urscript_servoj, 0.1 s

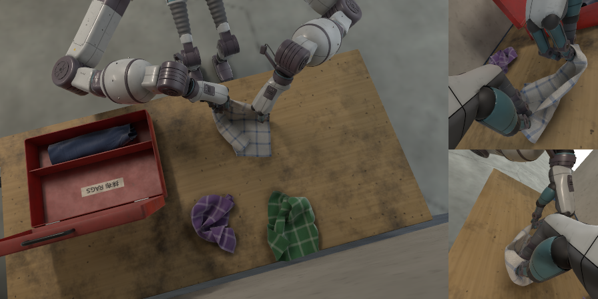R joints 100 49 -52 117 87 -77 -7, 663 -99 918, 0 0 -100, 37 93 0, 0, tips 20 52 153, 29 65 155, 5 61 155. L joints 96 36 -47 110 68 -84 9, 734 52 903, -1 1 -100, -64 77 1, 0, tips 20 -47 154, 31 -62 155, 5 -60 154. Torso joints 287. Base. Camera 1165 -187 2020, -29 6 -96, 30 95 -4
servoj([1.7489, 0.8474, -0.9032, 2.0362, 1.5212, -1.3444, -0.1237]) # right
rq_move(255) # right
set_thumb([0.020, 0.052, 0.153]) # right
set_index([0.029, 0.065, 0.155]) # right
set_middle([0.005, 0.061, 0.155]) # right
servoj([1.6799, 0.6352, -0.8196, 1.9281, 1.1831, -1.4644, 0.1570]) # left
rq_move(255) # left
set_thumb([0.020, -0.047, 0.154]) # left
set_index([0.031, -0.062, 0.155]) # left
set_middle([0.005, -0.060, 0.154]) # left
set_torso([0.287])
set_base([0.000, 0.000, 0.0000])

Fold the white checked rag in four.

servoj([1.7839, 0.8289, -0.9074, 2.0270, 1.4372, -1.3586, 0.0418]) # right
set_thumb([0.025, 0.085, 0.138]) # right
set_index([0.028, 0.042, 0.145]) # right
set_middle([0.007, 0.050, 0.149]) # right
servoj([1.7034, 0.6446, -0.8081, 1.9346, 1.1478, -1.4944, 0.2406]) # left
set_thumb([0.025, -0.082, 0.139]) # left
set_index([0.028, -0.039, 0.144]) # left
set_middle([0.007, -0.050, 0.148]) # left
